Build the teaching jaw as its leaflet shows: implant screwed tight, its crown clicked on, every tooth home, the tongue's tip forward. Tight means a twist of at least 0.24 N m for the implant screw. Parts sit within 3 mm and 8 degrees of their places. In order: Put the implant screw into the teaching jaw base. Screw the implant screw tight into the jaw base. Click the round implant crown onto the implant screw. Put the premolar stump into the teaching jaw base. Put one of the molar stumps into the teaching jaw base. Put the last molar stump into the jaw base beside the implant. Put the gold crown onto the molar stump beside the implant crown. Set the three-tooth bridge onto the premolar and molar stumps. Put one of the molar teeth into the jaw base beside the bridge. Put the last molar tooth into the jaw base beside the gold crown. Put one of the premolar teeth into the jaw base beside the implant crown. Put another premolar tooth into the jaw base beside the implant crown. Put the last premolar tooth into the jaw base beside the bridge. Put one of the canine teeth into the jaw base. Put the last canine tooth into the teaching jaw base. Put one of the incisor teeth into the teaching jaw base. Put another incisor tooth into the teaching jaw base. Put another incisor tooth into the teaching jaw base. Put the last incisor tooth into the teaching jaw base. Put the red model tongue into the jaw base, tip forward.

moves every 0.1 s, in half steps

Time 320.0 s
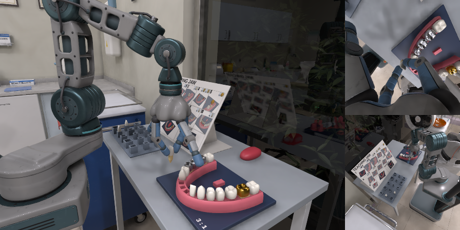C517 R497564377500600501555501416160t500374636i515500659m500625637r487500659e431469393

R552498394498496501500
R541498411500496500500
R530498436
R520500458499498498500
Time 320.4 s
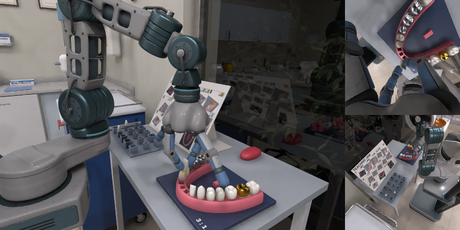C517 R505564360500600501557501418160t500374636i515500659m500625637r487500659e444469387

R510500481
R503500494
hold
hold
R500516500
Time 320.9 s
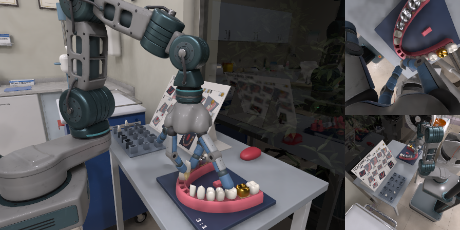C517 R506564359500600501557500418160t500374636i515500659m500625637r487500659e445469386

R498534501e512512500
R501546502e515514498
R498548501e518508492
R502546499
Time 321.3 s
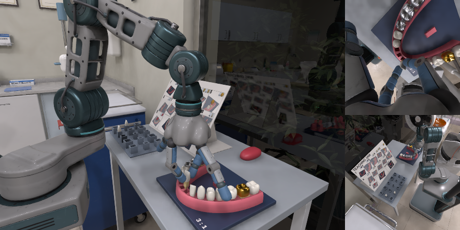C517 R506572359500600501557500418160t500374636i515500660m500625637r487500659e449471385

R502542499
R497530502
R498520501
R500512500
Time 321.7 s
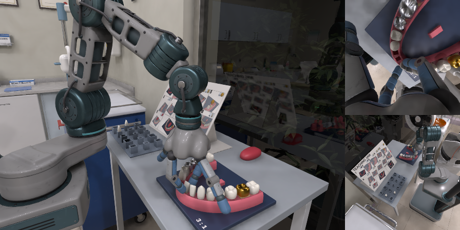C517 R506579359500600500557500418160t500374636i514500659m500625637r487500659e452472383

hold
R500504500
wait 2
Ri507500500r493500500
hold
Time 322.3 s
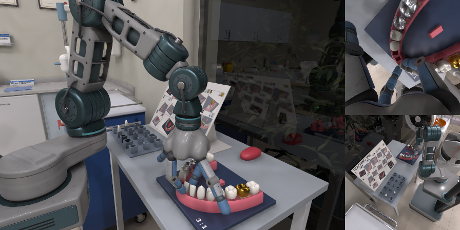C517 R506579359500600500557500418160t500374636i515500659m500625637r486500659e452472383

Ri507500500r493500500
Ri507500500r493500500
Ri503500499r497500499
Ri501500499
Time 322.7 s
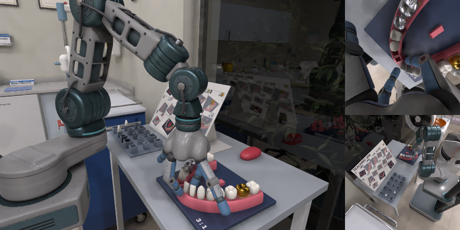C517 R506580359500600500557500418160t500374636i523500659m500625637r478500659e452472383

Ri499500499
Rr500500499
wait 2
R500478500
R499454503
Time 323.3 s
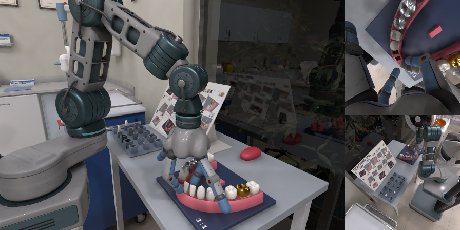C517 R506577359500600500557500418160t500374636i522500658m500625637r478500658e451472383

R490450515
R479460531
R464476553498502501500
R454488573498504501500
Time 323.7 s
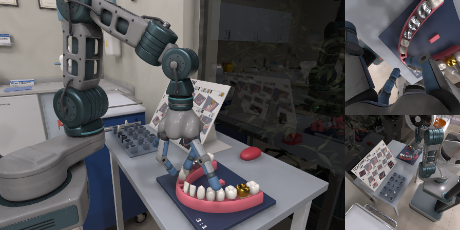C517 R500569367501600500557499418160t500374636i522500658m500625637r478500658e442470389

R445498585500504500500
R441502590501504502500
R440504592501504502500
R441502594501504502500
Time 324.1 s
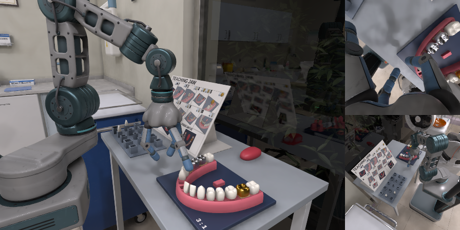C517 R488570386500600499554499416160t500374636i522500658m500625637r478500658e428469395

R440502592501504502500
R440504592502504499500
R440504592502504499500
R440502592501504502500
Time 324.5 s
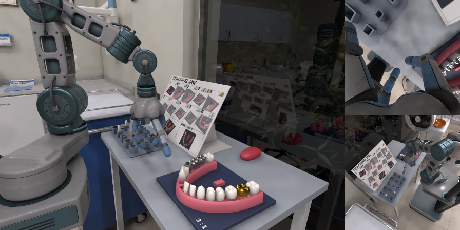C517 R476570406501600499551499414160t500374636i522500658m500625637r478500658e415469397

R442502591501504502500
R442504591
R440504592503502501500
R440504592503504501500
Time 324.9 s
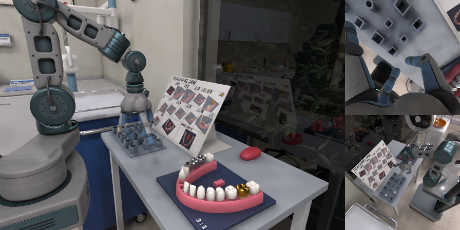C517 R463571426500600500549500413160t500374636i522500658m500625637r478500658e409469397

R441502594501504502500
R440502592501504502500
R440502592502504499500
R440504592502504499500
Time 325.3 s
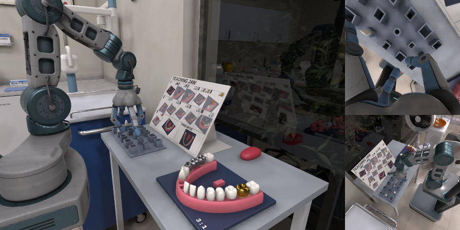C517 R450572445501600499546499411160t500374636i522500658m500625637r478500658e407469401

R440504592503504501500e493508539
R442504591
R448504581503502501500
R458506568502502499500
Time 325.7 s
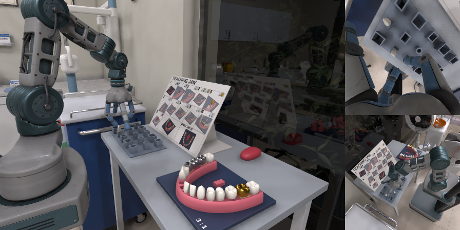C517 R439573463500600499543499410160t500374636i522500658m500625637r478500658e406471409

R471516549502502499500
R480526533
R491532517
R498534504501500502500
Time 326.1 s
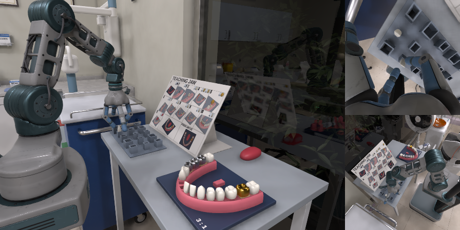C517 R435578470500600500543500410160t500374636i522500658m500625637r478500658e407473416

R501528497
R502520499
R502508499
hold
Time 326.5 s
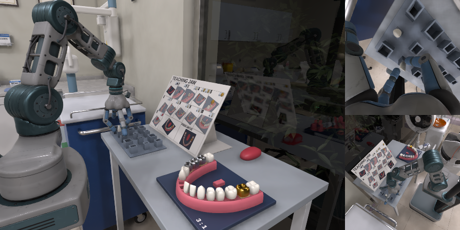C517 R435582469500600500543500410160t500374636i522500658m500625637r478500658e408474418

hold
R500500500
Ri493500500r507500500
Ri492500500
Ri492500499r507500500
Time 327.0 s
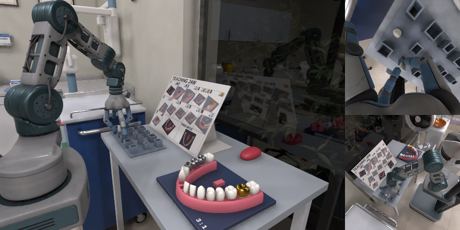C517 R435582469500600500543500410160t500374636i518500658m500625637r482500658e408474417

Ri490500497r509500498
Ri489500496r510500497
Ri489500497r510500497
Ri489500496r511500497
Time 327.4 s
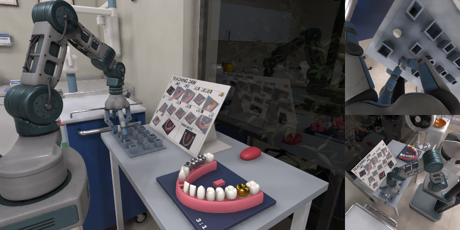C517 R435582469500600500543500410160t500374636i514500658m500625637r486500658e408474417

Ri488500495r511500496
hold
Rr511500495
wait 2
R500486500
R500468500
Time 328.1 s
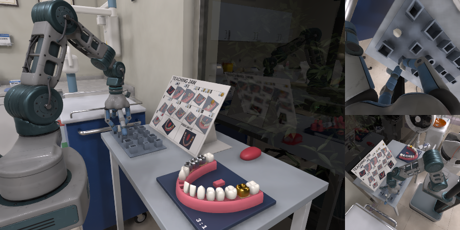C517 R435581469500600500543500410160t500374636i514500659m500625637r486500659e408474417

R502448499
R502440496
R512444481500502500500
R525456463
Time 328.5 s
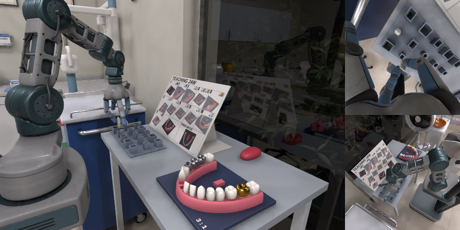C517 R436569468500600500542500409160t500374636i514500659m500625637r486500659e405471411

R542472437500504500500
R554486418498506501500
R563494401498506501500
R568496394498506501500
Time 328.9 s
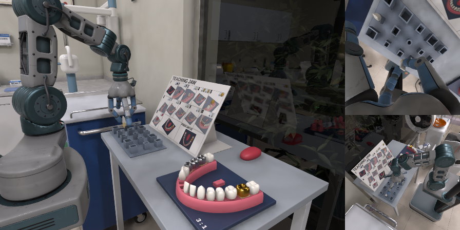C517 R447565452500600501539501408160t500374636i514500659m500625637r486500659e405469401

R570498390497508499500
R571498392497508499500
R571500392498506501500
R572500389500506500500
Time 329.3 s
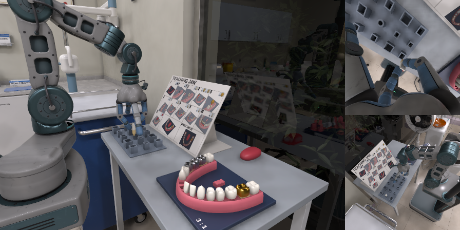C517 R461565429500600501535501406160t500374636i514500659m500625637r486500659e405468396

R572498389499508498500
R571498392497508499500
R571498392497508499500
R571498392498508501500
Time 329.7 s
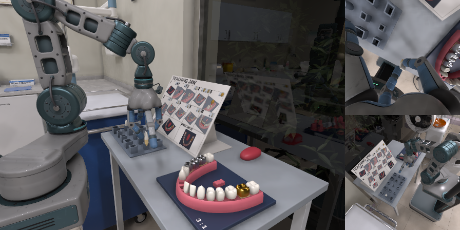C517 R476565406500600501530501405160t500374636i514500659m500625637r486500659e411469396

R570498390498508501500
R570498390497506499500
R573498391497506499500
R570498393499508498500
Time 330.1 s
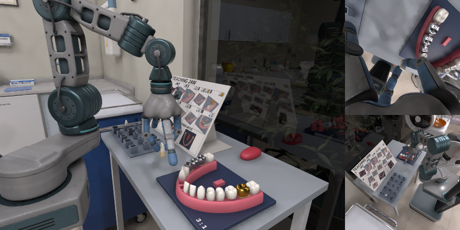C517 R491564383500600500525501403160t500374636i514500659m500625637r486500659e427468395

R562500404499508498500
R551500420499506498500
R537498444
R525498463499502498500e528508488
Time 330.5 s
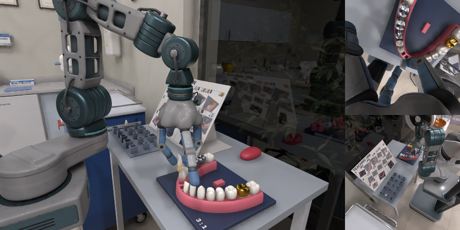C517 R502564366500600501521501402160t500374636i514500659m500625637r486500659e441469389

R512500481
hold
hold
hold
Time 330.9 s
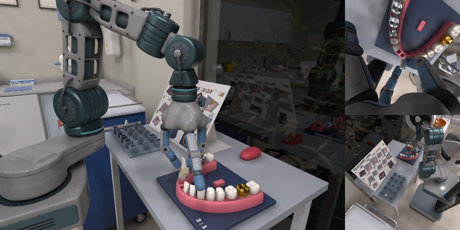C517 R504564363500600500521500402160t500374636i514500659m500625637r486500659e442470388

hold
hold
R502516499
R500532500
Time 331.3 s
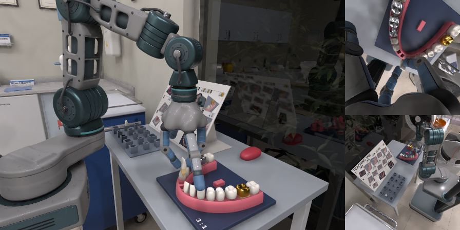C517 R503565363501600500521500402160t500374636i514500659m500625637r486500659e443470388

R500546500
R500550500
R500546500
R500540500
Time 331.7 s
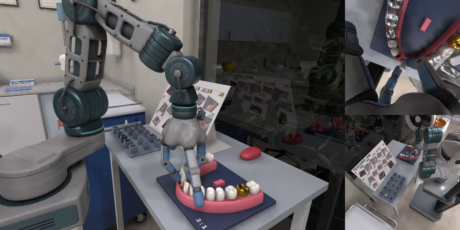C517 R503575363500600500521500402160t500374636i514500659m500625637r486500659e447471386

R500530500
R500520500
R500512500
R500504500
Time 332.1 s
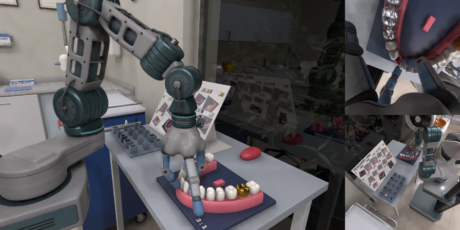C517 R503579363501600500521500402160t500374636i514500659m500625637r486500659e449472385

hold
hold
Ri507500500r493500500
hold
Ri507500500r493500500
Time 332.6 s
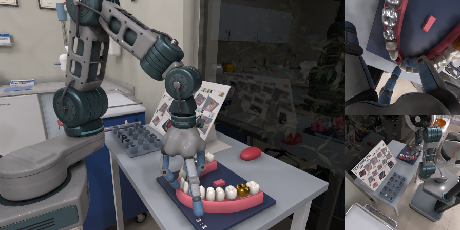C517 R503580363501600500521500402160t500374636i518500659m500625637r482500659e449472385

Ri507500500r493500500
Ri503500499r497500499
Ri501500499r499500499
hold
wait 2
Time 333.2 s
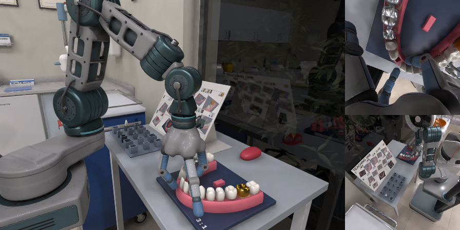C517 R503580363501600500521500402160t500374636i522500658m500625637r478500658e449472385

R500476500
R499454503
R491450517
R482460533
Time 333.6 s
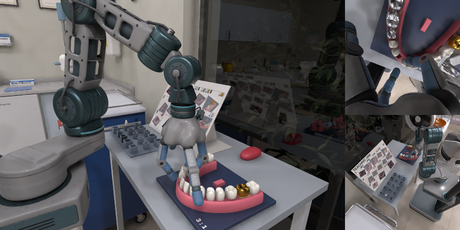C517 R503573364501600500521500402160t500374636i522500658m500625637r478500658e445470387

R472476555499496503500
R462490575
R454498589500496500500
R450500594500494500500
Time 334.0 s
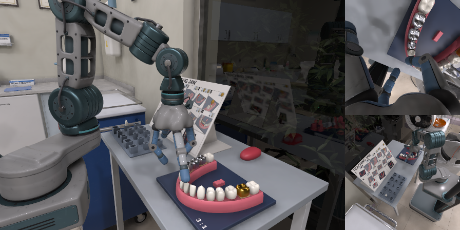C517 R495569379500600500523500403160t500374636i522500658m500625637r478500658e434469393

R449502596
R450504598501494502500
R450504598
R450502598502494499500
